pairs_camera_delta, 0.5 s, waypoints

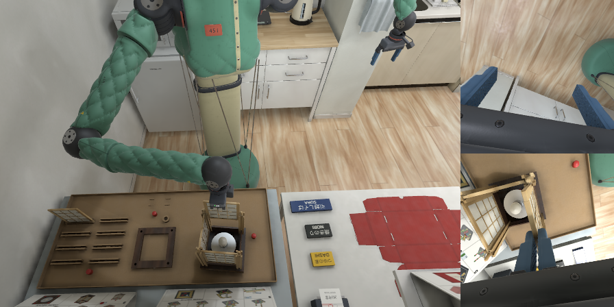R -31 169 866, 3 57 82, 9 -82 56, 5. L 806 -489 1322, 3 57 82, -97 21 -11, 110. Base. Camera 1146, -3 -57 -82

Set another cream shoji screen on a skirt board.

R: position x=+3 y=+48 z=+69 rotation rx=-0.1 ry=+0.1 rz=-0.1 grip=-5 | L: position x=+0 y=+0 z=+0 | base forward=+0 left=+0 turn_left=+0.0
